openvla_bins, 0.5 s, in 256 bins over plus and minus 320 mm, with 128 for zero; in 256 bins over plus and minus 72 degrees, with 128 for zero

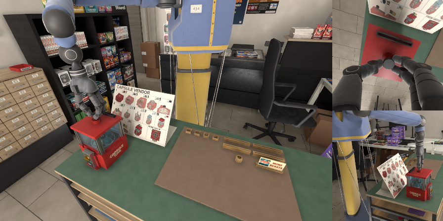R -336 12 696, 6 85 52, 97 7 -23, 20, tips 0 -21 176, 15 22 177, -15 20 178. Base. Camera 650, -2 -84 -55

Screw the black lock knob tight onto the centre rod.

128 128 129 131 202 177 8 128 128 128 128 128 128 128 128 128 128 128 128
